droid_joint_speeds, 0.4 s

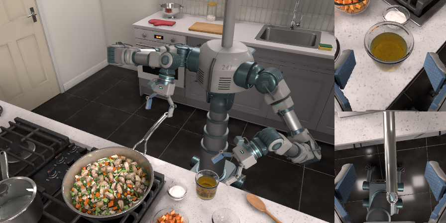R joints 105 32 -79 124 -97 97 87, 432 -69 189, 42 3 -91, 7 -100 0, 96. L joints 11 44 5 130 -116 68 -6, 486 251 95, 69 -52 -50, -60 -80 0, 96. Torso joints 331. Base. Camera 1114 509 820, -65 -50 -57, -61 79 -1

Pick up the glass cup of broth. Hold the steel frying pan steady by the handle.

[-0.16, 0.01, -0.13, -0.04, -0.24, -0.12, -0.05, 0.00, 0.11, -0.19, -0.36, -0.26, -0.30, -0.16, -0.12, 0.00, 0.000, 0.000, 0.000, 0.000]
